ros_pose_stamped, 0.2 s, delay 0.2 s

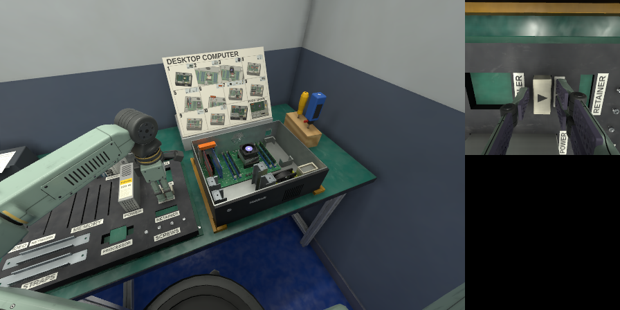R 638 50 22, 0 0 -100, -100 -1 0, 38. Base. Camera 233 -30 512, 67 -26 -69, -36 -93 0
pose: {position: {x: 0.6377, y: 0.0502, z: 0.0215}, orientation: {x: 0.709, y: -0.705, z: -0.001, w: 0.000}}
gripper: {position: 0.0384}
base: {forward: 0.0000, left: 0.0000, turn_left: 0.000}

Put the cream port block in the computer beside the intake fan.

pose: {position: {x: 0.6377, y: 0.0503, z: 0.0218}, orientation: {x: 0.710, y: -0.704, z: -0.002, w: 0.000}}
gripper: {position: 0.0104}
base: {forward: 0.0000, left: 0.0001, turn_left: 0.000}
